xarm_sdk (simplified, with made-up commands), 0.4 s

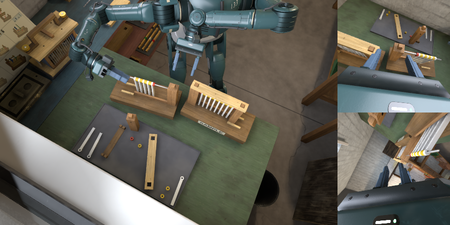R 318 -445 1105, 54 76 -35, -72 21 -67, 28. L 327 -203 1101, 63 -40 -66, -52 -86 2, 68. Base. Camera 825 -390 1907, -37 10 -92, 22 98 1
right.set_servo_cartesian([317.8, -444.8, 1104.6, -117.8, 41.3, -54.6])
right.set_gripper_position(213)
left.set_servo_cartesian([326.6, -202.5, 1100.8, 178.4, -48.5, -30.0])
left.set_gripper_position(522)
base.move(0.0, 0.0, 0.0)

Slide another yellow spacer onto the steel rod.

right.set_servo_cartesian([404.1, -433.2, 1086.9, -124.6, 24.4, -55.9])
left.set_servo_cartesian([326.6, -202.7, 1100.7, 178.4, -48.4, -30.1])
base.move(0.0, 0.1, 0.0)
